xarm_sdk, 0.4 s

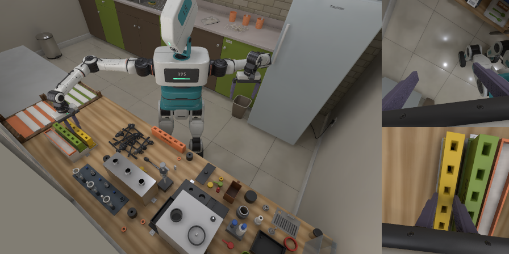R 311 -667 86, 1 0 -100, 78 -63 0, 33. L 199 380 264, 0 0 -100, 0 -100 0, 128. Base. Camera 1124 -10 1016, -66 6 -75, 4 100 4
right.set_servo_cartesian([311.0, -666.7, 86.3, 179.8, -0.5, 51.2])
right.set_gripper_position(221)
left.set_servo_cartesian([199.5, 379.6, 263.7, 180.0, 0.0, 0.1])
left.set_gripper_position(850)
base.move(0.0, 0.0, 0.0)

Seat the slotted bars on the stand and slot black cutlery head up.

right.set_servo_cartesian([311.2, -666.4, 76.2, 179.8, -0.5, 51.3])
right.set_gripper_position(3)
left.set_servo_cartesian([199.4, 379.7, 263.7, 180.0, 0.0, 0.1])
